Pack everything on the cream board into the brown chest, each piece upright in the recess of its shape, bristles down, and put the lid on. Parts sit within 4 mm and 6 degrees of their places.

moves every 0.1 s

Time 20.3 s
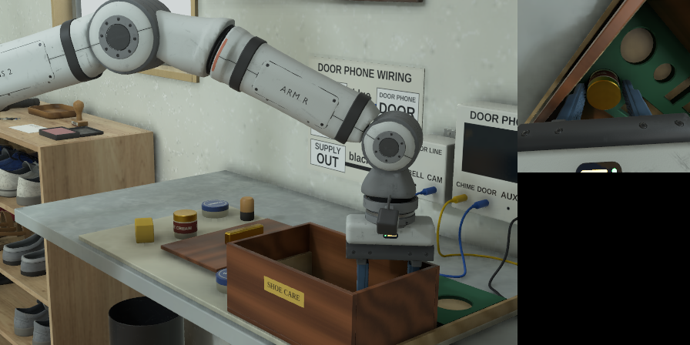C514 R544607498500600499401501512053e460517525

hold
hold
hold
hold
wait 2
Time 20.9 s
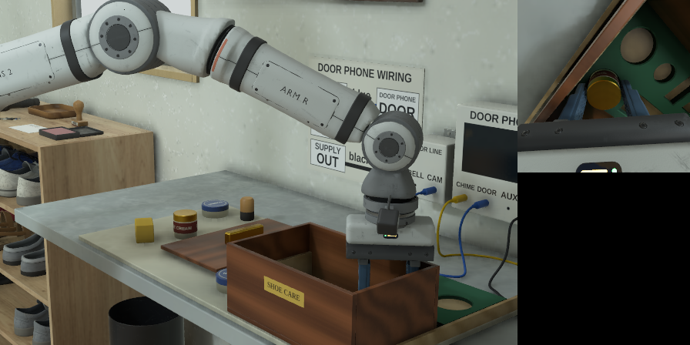C514 R544607498500600499401501512047e460517525

hold
hold
R500486500
R500471500
R500456500
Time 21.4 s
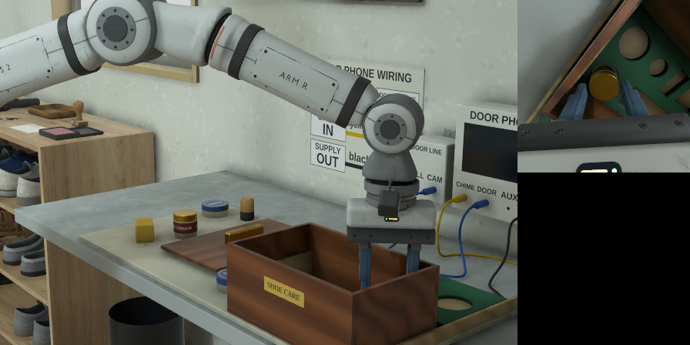C514 R544599498501600499401501512047e459514526

R499449501
R498448506
R495452514
R490464529500501501500
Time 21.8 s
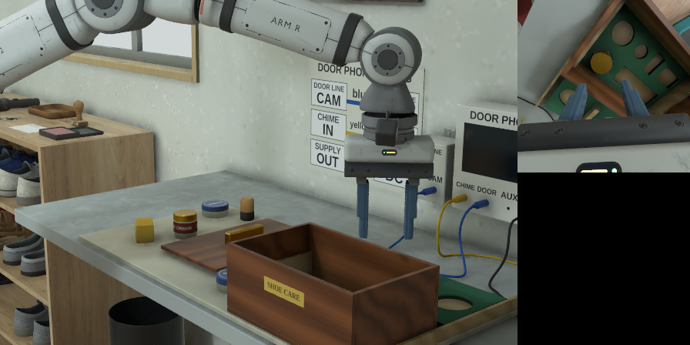C514 R542579503501600499401501512047e455504528

R485478542
R482489550500502500500
R481495552500503500500
R481500552501503500500
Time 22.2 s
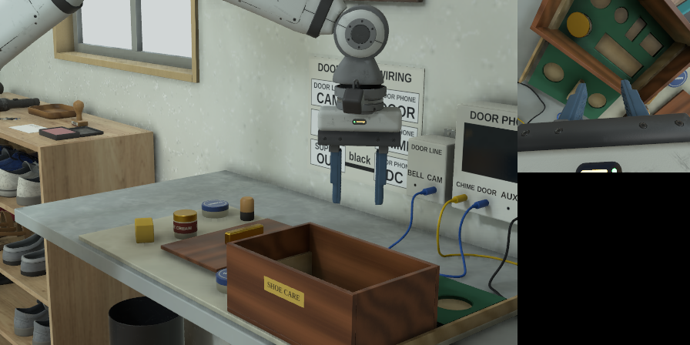C514 R535575523501600499401501516047e448490538

R482503551501503500500
R482504551500503501500
R482505551500503501500
R482507552500504500500
